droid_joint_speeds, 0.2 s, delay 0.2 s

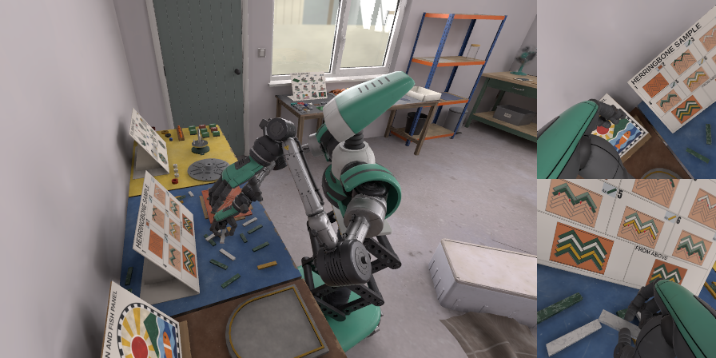R joints 69 16 -77 95 26 -75 83, 535 96 46, 5 24 -97, 100 -2 4, 4, tips 18 33 107, 18 58 108, 7 45 63, -10 43 55, -22 42 51. L joints 93 65 -35 112 74 -115 44, 445 318 404, 0 0 -100, -98 -19 0, 96, tips 15 12 123, 21 -106 124, 4 -106 125, -13 -107 122, -28 -104 102. Torso joints 225. Base. Camera 383 881 837, -2 -84 -55, -100 1 3

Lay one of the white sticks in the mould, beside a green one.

[0.13, 0.72, -0.04, -0.11, 1.61, 1.03, -2.08, 1.00, 0.000, 0.000, 0.000, 0.000, 0.000, 0.000, 0.000, 0.000, 0.000, 0.000, 0.000, 0.000, 0.000, 0.000, 0.000, -0.02, 0.01, 0.00, 0.01, 0.00, 0.01, 0.00, 0.00, 0.000, 0.000, 0.000, 0.000, 0.000, 0.000, 0.000, 0.000, 0.000, 0.000, 0.000, 0.000, 0.000, 0.000, 0.000, 0.004, 0.000, 0.000, 0.00]
